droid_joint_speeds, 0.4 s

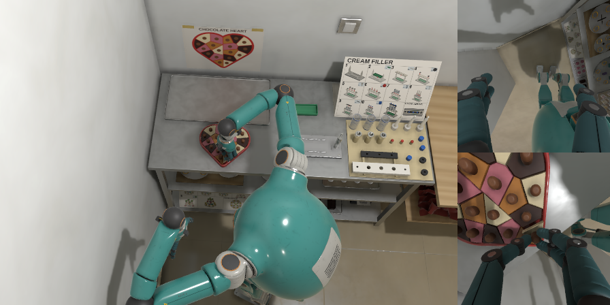R joints 71 80 -35 136 92 -96 -93, 366 -238 858, 0 3 -100, -97 26 1, 7, tips 0 -12 145, 12 13 146, -12 11 147. L joints 108 83 -39 137 -55 105 -3, 308 208 1023, 0 0 -100, 0 -100 0, 126, tips 0 75 145, 12 -74 147, -12 -74 147. Torso joints 386. Base. Camera -63 519 2661, 21 -38 -90, -87 -48 0

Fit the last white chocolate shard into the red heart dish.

[-0.08, -0.02, -0.05, 0.00, -0.11, 0.06, -0.02, 1.00, 0.000, 0.000, 0.000, 0.000, 0.000, 0.000, 0.000, 0.000, 0.000, 0.00, 0.00, 0.00, 0.00, 0.00, 0.00, 0.00, 0.00, 0.000, 0.000, 0.000, 0.000, 0.000, 0.000, 0.000, 0.000, 0.000, 0.000, 0.000, 0.000, 0.000]
